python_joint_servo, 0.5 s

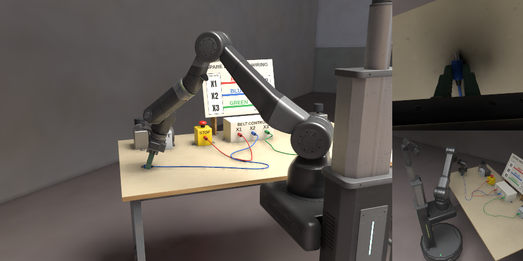R joints -49 57 70 15 36 -37, 512 471 15, 9 33 -94, 97 -26 0, 16. Torso joints 453. Base. Camera -822 598 509, 94 -24 -26, -25 -97 -3
arm.servo_j([-0.849, 0.986, 1.217, 0.262, 0.637, -0.651])
arm.gripper.move(0.016)
torso.move(0.453)
base.move(0.000, 0.000, 0.000)

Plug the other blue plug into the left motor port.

arm.servo_j([-0.823, 0.908, 1.208, 0.225, 0.718, -0.586])
arm.gripper.move(0.000)
